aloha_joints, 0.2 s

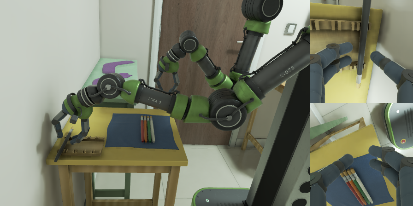R joints -11 -1 136 -18 -98 -160, 445 -185 109, 0 0 -100, -96 30 0, 23, tips 0 -21 145, 12 19 146, -12 19 146. L joints -10 33 69 -14 -43 -165, 796 120 44, 34 0 -94, 94 1 34, 28, tips 0 23 146, 12 -22 147, -12 -22 146. Torso joints 528. Base. Camera 580 752 465, -9 -91 -41, -100 6 8
[-0.177, 0.580, 1.198, -0.237, -0.748, -2.876, 0.22, 0.000, 0.023, 0.146, 0.012, -0.022, 0.147, -0.012, -0.022, 0.146, -0.188, -0.012, 2.380, -0.309, -1.717, -2.800, 0.19, 0.000, -0.021, 0.145, 0.012, 0.019, 0.146, -0.012, 0.019, 0.146, 0.528, 0.000, 0.000, 0.000]

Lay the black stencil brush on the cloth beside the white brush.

[-0.178, 0.587, 1.158, -0.247, -0.715, -2.862, 0.17, 0.000, 0.018, 0.146, 0.012, -0.017, 0.147, -0.012, -0.018, 0.146, -0.188, -0.011, 2.379, -0.308, -1.717, -2.800, 0.19, 0.000, -0.021, 0.146, 0.012, 0.020, 0.146, -0.012, 0.020, 0.146, 0.528, 0.000, 0.000, 0.000]
